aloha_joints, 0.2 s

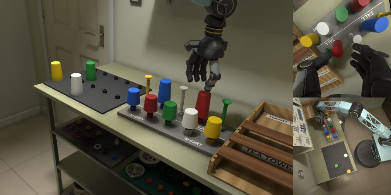R joints 39 56 6 59 -1 66 -97, 771 -499 197, 2 6 -100, 46 88 6, 58, tips 0 -42 176, 30 39 178, 0 40 178, -30 39 178. Torso joints 608. Camera -3 -940 540, 66 61 -44, 70 -71 6
[0.681, 0.980, 0.103, 1.034, -0.025, 1.148, -1.701, 0.38, 0.000, -0.042, 0.176, 0.030, 0.039, 0.178, 0.000, 0.040, 0.178, -0.030, 0.039, 0.178, 0.608]

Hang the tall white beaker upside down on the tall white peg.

[0.654, 0.872, 0.100, 1.218, -0.016, 1.074, -1.670, 0.39, 0.000, -0.042, 0.175, 0.030, 0.039, 0.178, 0.000, 0.040, 0.179, -0.030, 0.039, 0.178, 0.609]
